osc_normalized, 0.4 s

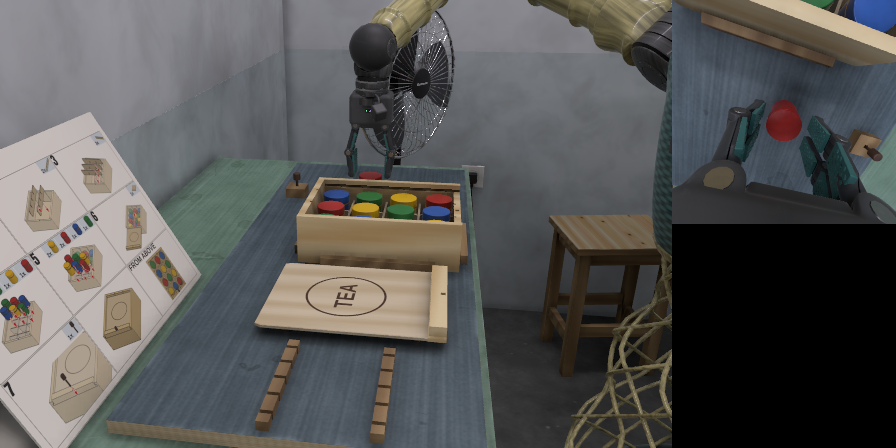R 598 -366 92, 0 0 -100, 95 -31 0, 57. Base. Camera 857 827 469, -14 -91 -38, -99 16 -1

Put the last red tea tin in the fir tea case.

[0.002, -0.003, -0.037, 0.000, 0.000, 0.000, -0.02, 0.000, 0.000, 0.000]
